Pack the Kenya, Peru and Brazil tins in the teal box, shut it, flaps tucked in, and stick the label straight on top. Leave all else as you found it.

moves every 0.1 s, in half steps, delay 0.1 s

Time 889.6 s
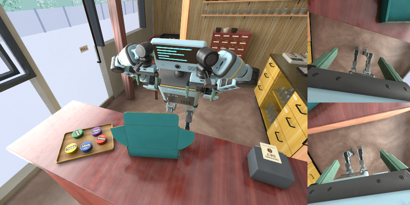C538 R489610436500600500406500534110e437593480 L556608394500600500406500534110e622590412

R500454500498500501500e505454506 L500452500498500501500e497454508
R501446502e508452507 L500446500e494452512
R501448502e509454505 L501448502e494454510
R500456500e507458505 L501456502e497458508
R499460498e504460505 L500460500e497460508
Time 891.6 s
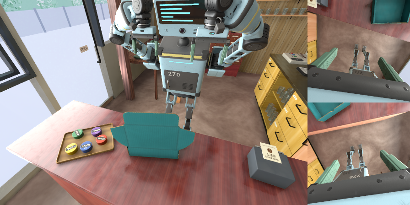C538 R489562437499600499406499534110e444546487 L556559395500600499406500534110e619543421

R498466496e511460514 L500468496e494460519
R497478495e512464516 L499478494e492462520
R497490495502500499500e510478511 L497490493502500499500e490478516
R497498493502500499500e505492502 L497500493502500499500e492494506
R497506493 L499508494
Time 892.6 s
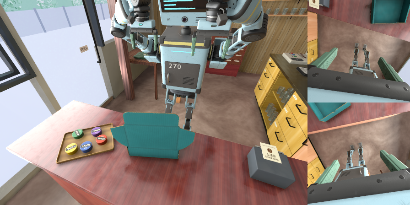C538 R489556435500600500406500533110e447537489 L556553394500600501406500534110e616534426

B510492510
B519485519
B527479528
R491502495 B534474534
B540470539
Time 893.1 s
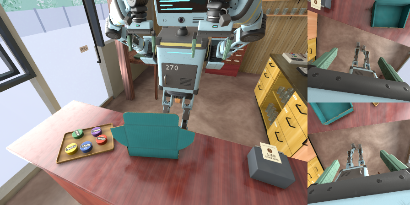C538 R485556425500600500404500527110e441537479 L555553388500600501404500528110e613534424

B542468541
B540470540
B537472537
B531476532
B524482525
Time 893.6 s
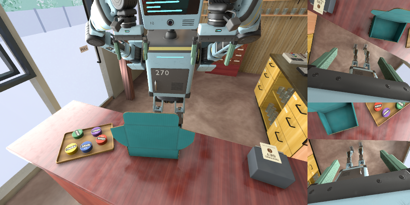C538 R476556399500600501401500513110e426537446 L551553372500600501401500514110e604534417

B515488516
B506495507
hold
hold
hold
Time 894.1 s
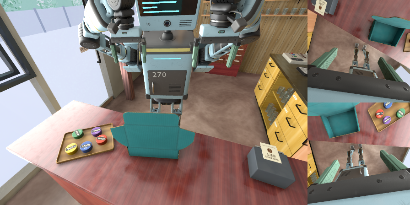C538 R476556392500600500400500509110e422537434 L552553369500600501400500510110e601534415

hold
hold
hold
hold
hold
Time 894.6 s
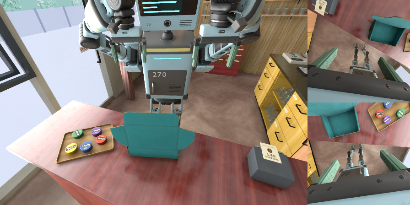C538 R476556392500600500400500509110e422537434 L552553368500600501400500510110e602534415

hold
hold
L497502499501500502500
L494504501502500504500
L487506502503498510500
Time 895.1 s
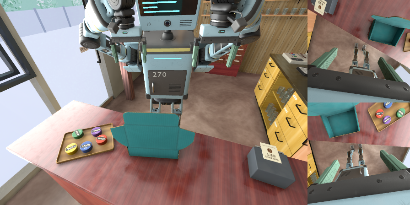C538 R476556392500600500400500509110e422537434 L551553369499600501400499510110e602534415

L481510502503496514500
L475514503505494520500
L468514507508494525500e518512496
L461514510512492530500e520516495
L456510515515488535500e526520494
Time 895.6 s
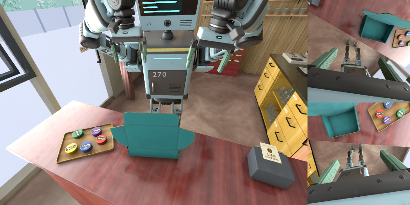C538 R476555392500600500400500509110e422537434 L544557370482598506402481505110e605537414

L452508516518486538500e526526490
L450500520525484541500e530528492
L447492523531480545500e531532491
L450482524536476547500e537538493
L453468527541474549500e538538495
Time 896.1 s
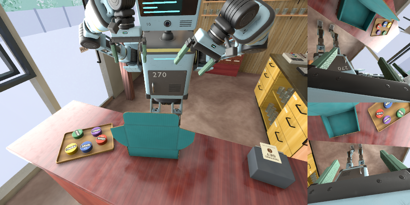C538 R476556392500600500400500509110e422537434 L531557375445581521417448481110e612544411

L459460525549474550500e539540497
L466450521558472550500e542542500
L477440513566470548500e543544501
L491430504572470547500e544546503
L505426496579472548500e543548506
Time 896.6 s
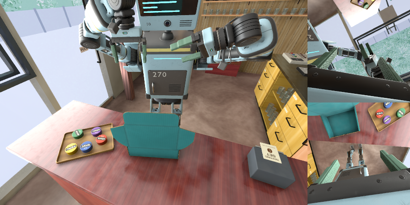C538 R476556392500600500400500509110e422537434 L522543381411533530456442431110e623555411

L518428482587474547500e545550510
L532432469592476542500
L543446455597480540500
L553456448597482540500
L561476437603484539500
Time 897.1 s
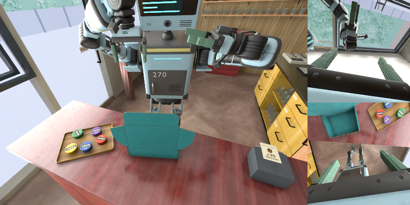C538 R476555392500600500400500509110e422537434 L529526373404475510488509401110e635567414

L565496433604486536500
L567516432604488536500
L566536435603490534500
L564560440602492533500
L561576451600492532500
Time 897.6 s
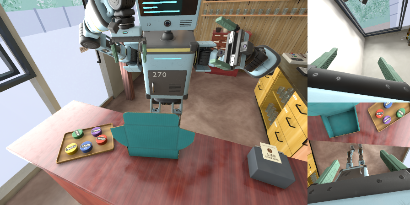C538 R476556392500600500400500509110e422537434 L547529355417459462481585450110e646578422

L555592462598492528500
L547600477594492525500
L540608492592492524500
L537614507590492521500e525516539
L534614519584490517500e523514538
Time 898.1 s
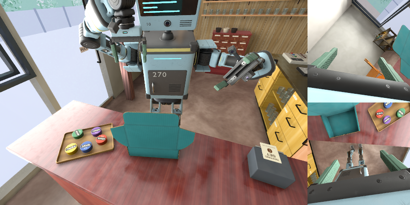C538 R476555392500600500400500509110e422537434 L560556349429490431458585531110e655585433

L526610532578490513500e523508538
L523604542572490512500e518506533
L521596548569490509500e514506529
L518588551563490505500
L515574555555492502500
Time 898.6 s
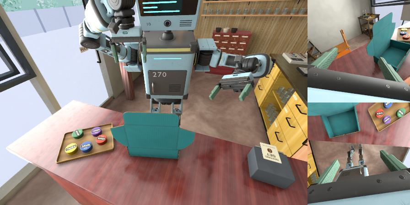C538 R476555392500600500400500509110e422537434 L567584359434532432445541573110e661587443

L514570556550492502500
L513556549543492501500
L510546544535494499500
L508536539526496499500
L508526530521496498500
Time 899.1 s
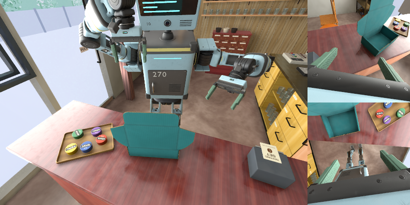C538 R476555392500600500400500509110e422537434 L571600373438557446439509579110e663586449

L505518520515498499500
L503508510
L500504504503500501500
L500500500
hold
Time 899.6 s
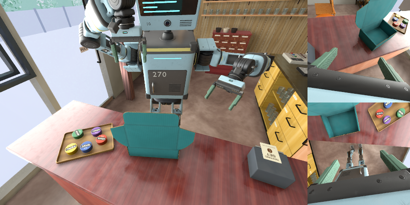C538 R476555392500600500400500509110e422537434 L572604377439562450438502578110e664586451

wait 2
R502500499
R504502500500502496500
R512504501500504491500
R516506501501506488500
R521506501504508485500
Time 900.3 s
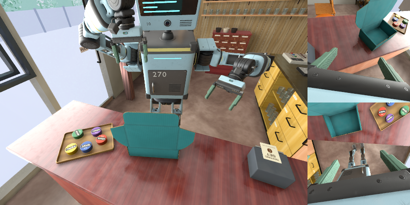C538 R478556392504600500401504511110e421537434 L572604377439562450438502578110e664586451

R525508501504510480500
R530506503504512476500e485512501
R536504505507514472500e486510503
R538502506508516470500e484512503 Le499506498
R544496508510520466500e483514502
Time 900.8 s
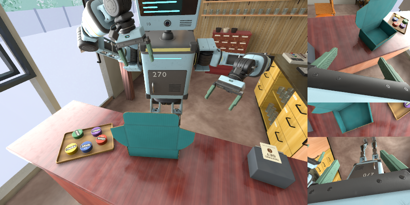C538 R486558393525597503405524522110e419540434 L572603377439562450438502578110e664586451

R546496509516522464500e481522498
R547486510518524460500e479520502
R547480510524526457500e479522502
R547474510527528456500e475526503
R546460513531530454500e475522508
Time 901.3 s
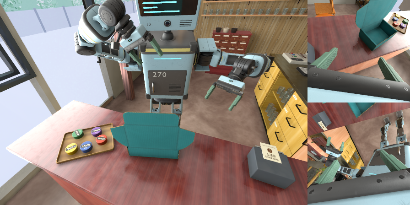C538 R499554396559580509427549548110e413545434 L572603377439562450438502578110e664587451

R540458509539532452500e473530504
R534446506544532450500e474528506
R526442499551532449500
R518432496555532449500
R508432489561532448500
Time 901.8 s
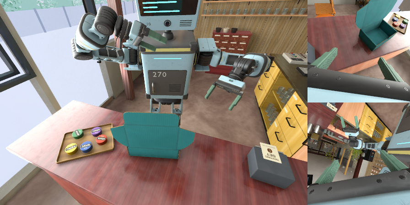C538 R508540397591540510471544585110e406552436 L572603377439562450438502578110e664587451

R497428479568530447500
R483428470571528445500
R471434463574526446500
R460440455578524445500
R448450447579522444500
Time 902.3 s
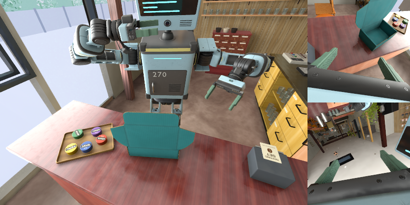C538 R505521390599489493506484599110e399561440 L572604377439562450438502578110e664587451

R437464439582520445500
R428478435584520444500
R422494431583518442500
R418512431582518440500
R414532433582518440500
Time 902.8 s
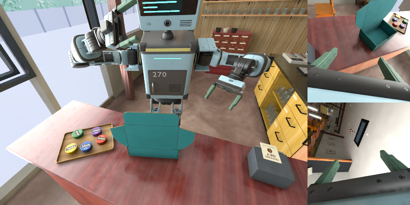C538 R486515373580461454493418557110e392568446 L572603377439562450438502578110e664587451

R413546440579518439500
R411562445578520440500e480524527
R414576455574520442500e482516531
R416588465572522443500e484516530
R422598478570524446500
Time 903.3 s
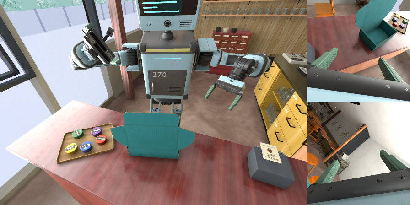C538 R462531358547474416447416496110e386576454 L572603377439562450438502578110e664587451

R427608487568526447500
R434608501563528452500
R437610513560530455500
R442608523557530457500
R449604533552530461500
